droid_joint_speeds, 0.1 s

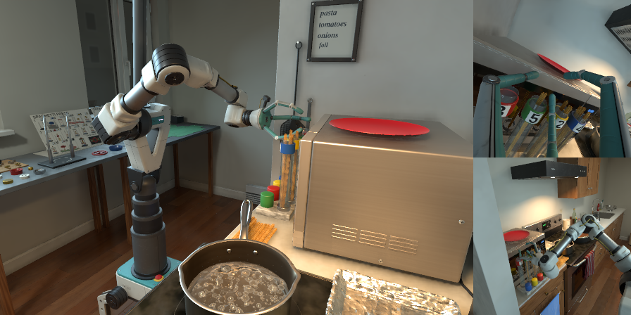R joints 133 9 -115 107 -148 96 24, 719 -5 1218, 97 -22 7, -23 -97 0, 56, tips 0 -38 197, 29 17 196, -27 16 194. Torso joints 278. Base. Camera 949 -994 1384, -41 86 -29, 90 44 2

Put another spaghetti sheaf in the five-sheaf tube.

[0.38, 0.19, 0.06, 0.50, 0.43, -0.21, -0.19, 0.58, 0.000, 0.000, 0.000, 0.000, 0.000, 0.000, -0.010, 0.004, 0.002, -0.001, 0.000, 0.000, 0.00]
